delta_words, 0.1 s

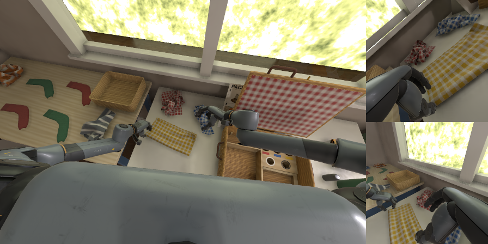R 91 597 308, -57 80 -16, -28 -1 96, 57, tips 17 10 123, 27 84 125, 6 84 125, -13 40 67. L -232 801 336, 0 100 -1, -47 -1 -88, 32, tips 17 -23 123, 26 -71 125, 6 -71 124, -13 -40 66. Base. Head 6 63. Camera 1602, 0 89 46, 100 0 0

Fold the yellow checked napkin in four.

R up 10 tipnear 2 cw 5 tipleft 5 close 1t500500500i500500500m500500500r500500499 L left 1 down 12 near 3 tipaway 0 open 1t500501500i500500500m500500500r500500500 B500500500
